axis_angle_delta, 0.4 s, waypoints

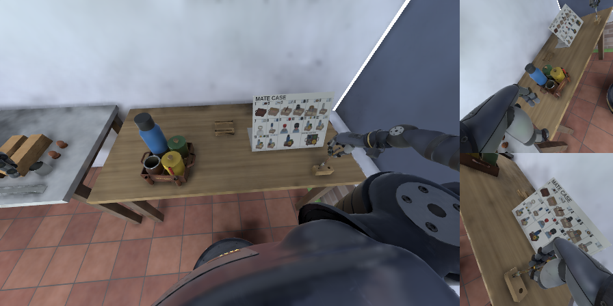R 290 -600 170, 0 0 -100, 98 20 0, 3, tips 15 37 124, 24 53 125, 6 56 125, -10 41 57, -21 41 52. L 454 389 401, 0 -1 -100, -64 77 0, 56, tips 15 -11 125, 24 -82 125, 6 -82 125, -10 -40 66, -21 -40 59. Base. Head -24 54. Camera 117 -30 711, 54 -24 -81, -41 -91 0

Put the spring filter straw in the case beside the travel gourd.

right position: 2.0 3.6 3.6; rotation: -0.02 -0.01 -1.00 1.7; gripper: 0.0; thumb: 0.0 0.8 -0.3; index: -0.1 -0.5 -0.1; middle: -0.1 -0.5 -0.2; ring: 0.0 0.1 -0.1; little: 0.0 0.1 -0.1
left position: 0.0 0.0 0.0; gripper: 5.6; thumb: 0.1 0.0 0.0; index: 0.0 0.0 0.0; middle: 0.0 0.0 0.0; little: 0.0 0.0 0.0
base: 0.0 0.0 0.0
